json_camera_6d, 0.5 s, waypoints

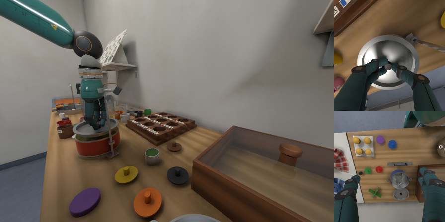R 339 -8 -191, 0 97 24, -70 -17 70, 126, tips 0 -75 146, 12 74 147, -12 74 147. L -237 43 380, -8 95 31, 17 31 -93, 7, tips 0 13 145, 12 -11 146, -12 -12 147. Base. Head 46 14. Camera 228, 0 -97 -25
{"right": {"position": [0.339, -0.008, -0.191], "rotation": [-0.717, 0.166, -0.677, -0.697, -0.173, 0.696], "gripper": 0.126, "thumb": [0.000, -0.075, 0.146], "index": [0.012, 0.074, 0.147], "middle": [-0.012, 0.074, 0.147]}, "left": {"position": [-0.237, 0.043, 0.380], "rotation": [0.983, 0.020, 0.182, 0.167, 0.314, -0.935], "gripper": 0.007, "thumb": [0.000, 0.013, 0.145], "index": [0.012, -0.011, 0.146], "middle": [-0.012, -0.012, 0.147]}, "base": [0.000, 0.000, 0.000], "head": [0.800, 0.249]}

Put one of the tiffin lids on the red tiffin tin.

{"right": {"position": [0.339, -0.008, -0.191], "rotation": [-0.717, 0.166, -0.677, -0.697, -0.173, 0.696], "gripper": 0.126, "thumb": [0.000, -0.075, 0.146], "index": [0.012, 0.074, 0.147], "middle": [-0.012, 0.074, 0.147]}, "left": {"position": [-0.234, 0.057, 0.380], "rotation": [0.983, 0.019, 0.183, 0.168, 0.315, -0.934], "gripper": 0.000, "thumb": [0.000, 0.006, 0.143], "index": [0.012, -0.007, 0.145], "middle": [-0.012, -0.004, 0.143]}, "base": [0.000, 0.000, 0.000], "head": [0.798, 0.249]}
